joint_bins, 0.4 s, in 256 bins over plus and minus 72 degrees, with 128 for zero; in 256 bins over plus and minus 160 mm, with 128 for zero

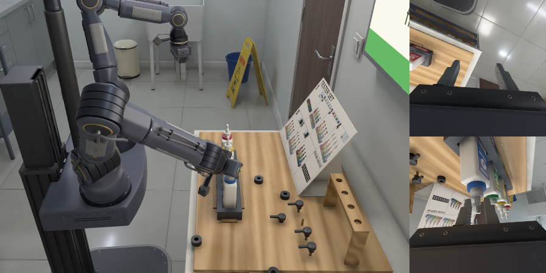R joints 51 22 43 119 21 27 -91, 453 -175 179, 38 61 -69, -84 54 1, 23. L joints -9 -8 -15 108 -22 78 12, 320 328 295, 0 0 -100, -23 97 0, 67. Torso joints 539. Base. Camera 292 -1119 907, 7 84 -53, 100 -9 0

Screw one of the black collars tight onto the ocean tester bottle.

129 122 129 125 129 136 131 53 128 128 128 128 128 128 128 156 128 128 128 128
